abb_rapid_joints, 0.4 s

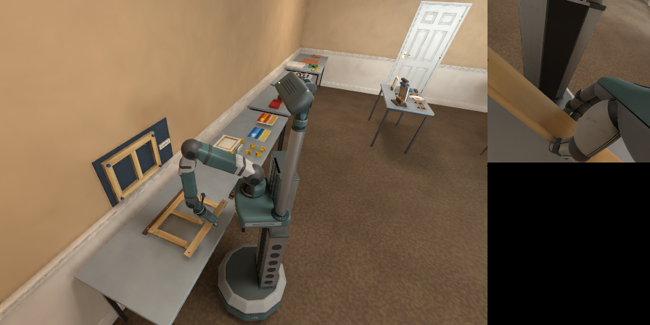R joints 0 56 125 27 -139, 298 -35 110, 2 -39 -92, -81 53 -25, 36, tips 15 20 124, 22 70 126, 4 71 126. Torso joints 786. Base. Camera 206 870 1268, -8 -79 -61, -100 7 4
MoveAbsJ [0.5,55.7,125.1,27.1,-139.1], vmax, fine, tool0;
g_MoveTo 35.8;
Set_thumb [14.8,19.9,124.4];
Set_index [21.7,70.2,125.7];
Set_middle [4.4,71.4,125.7];
Set_torso [786.2];
Set_base [0.0,0.0,0.0];

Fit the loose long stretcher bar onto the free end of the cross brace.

MoveAbsJ [-1.0,53.8,128.4,14.0,-110.7], vmax, fine, tool0;
g_MoveTo 20.9;
Set_thumb [18.8,53.6,113.4];
Set_index [20.4,47.2,118.5];
Set_middle [4.6,60.3,122.0];
